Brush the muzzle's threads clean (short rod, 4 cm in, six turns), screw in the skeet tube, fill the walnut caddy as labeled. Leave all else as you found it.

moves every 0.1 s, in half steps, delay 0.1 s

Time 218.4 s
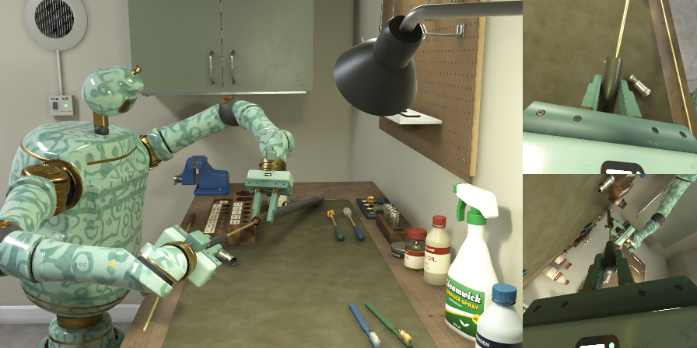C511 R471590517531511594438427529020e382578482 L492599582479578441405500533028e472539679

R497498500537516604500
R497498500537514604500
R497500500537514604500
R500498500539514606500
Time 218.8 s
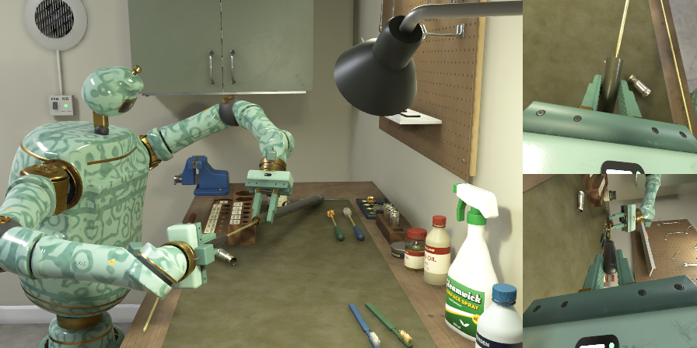C511 R470590517532511594522403504020e382577482 L492600582479578441405500533028e472539679

R500498500536514603500e497486500
R498498501536514603500
R497498500537514604500
R497498500539514606500
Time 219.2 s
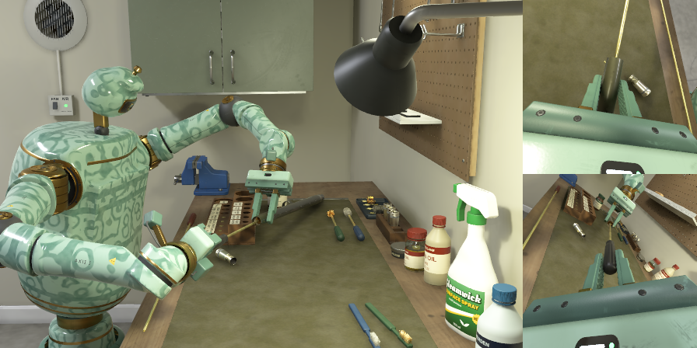C511 R471590517532511594577440481020e382575482 L492600582479578441405500533028e472539679

R498498501539514606500
R498500501539514603500e500488500
R498500501539514603500
R500498500537514604500
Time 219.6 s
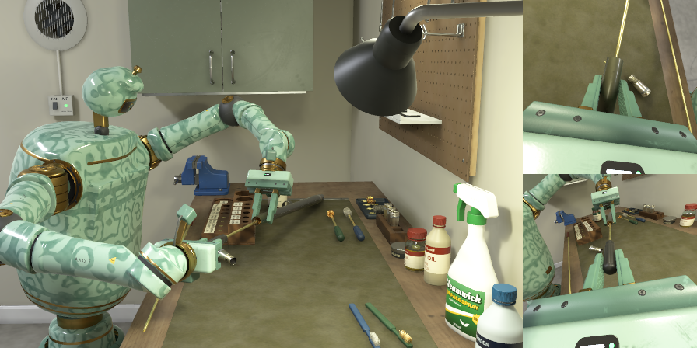C511 R470590517532511594593518467020e383573482 L492599582479578441405500533028e472539679

R500498500537514604500
R500498500539516606500
R498498501537516604500
R498498501539514603500e500486500
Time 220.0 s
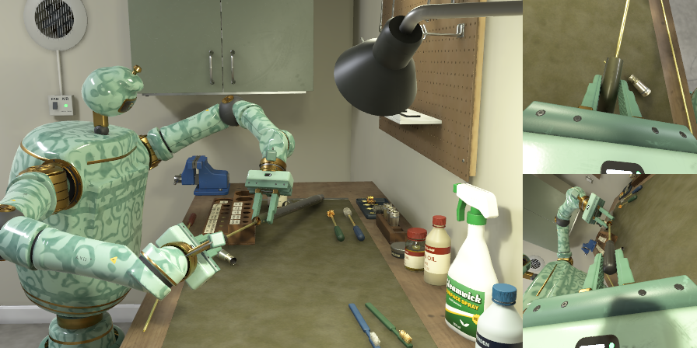C511 R471590517531511594546585474020e383571482 L492600582479578441405500533028e472539679

R497498500539514603500
R500498500537514604500
R498498501528512579500
R498498501514506539500
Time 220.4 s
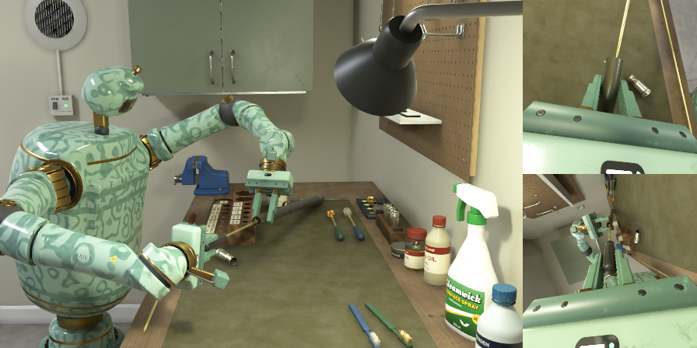C511 R471590517532511594472596498020e383569482 L492599582479578441405500533028e472539679

hold
hold
hold
R497498500500502500515
hold
